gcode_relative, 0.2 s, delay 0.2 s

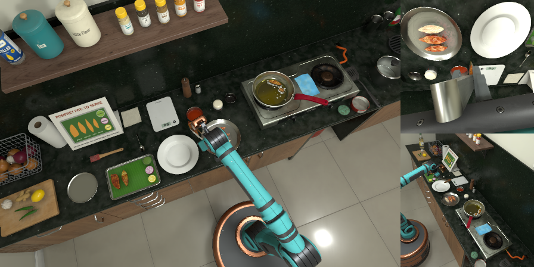R 538 182 296, 37 11 -92, -32 95 -1, 19. Base. Camera 76 264 1498, 39 -5 -92, -25 -97 -6

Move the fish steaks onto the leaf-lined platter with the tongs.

G91 G1 X-15.6 Y56.4 Z-6.6 A0.0 B-0.3 C-1.7 S9.1
